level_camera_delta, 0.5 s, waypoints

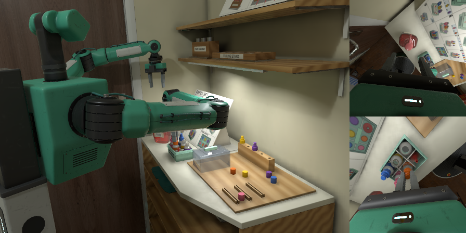R -26 452 1320, 1 100 0, -35 0 -94, 14. L -110 217 1557, 1 100 0, 90 -1 -44, 64. Base. Camera 1347, -2 25 97, 100 6 0

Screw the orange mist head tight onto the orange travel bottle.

R502523497498500501486 L502502502500500500500 B500500500
